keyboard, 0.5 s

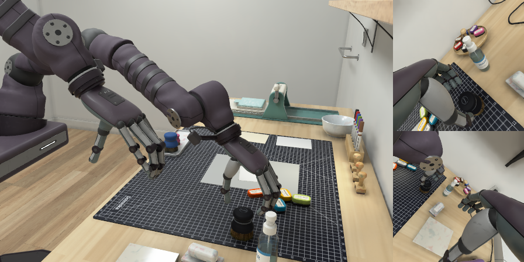R -133 294 617, 0 100 0, 96 0 -29, 114, tips 15 -24 137, 21 109 141, 4 109 141, -13 110 136, -28 111 118. L 115 435 708, 0 100 0, -85 0 53, 68, tips 15 -1 140, 21 -84 140, 4 -83 140, -12 -84 136, -27 -86 121. Camera 527, 0 35 94, 100 -1 0

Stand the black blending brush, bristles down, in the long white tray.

L> f27 w2 j1 x7 thumb 0 -4 0 index 0 5 0 middle 0 3 0
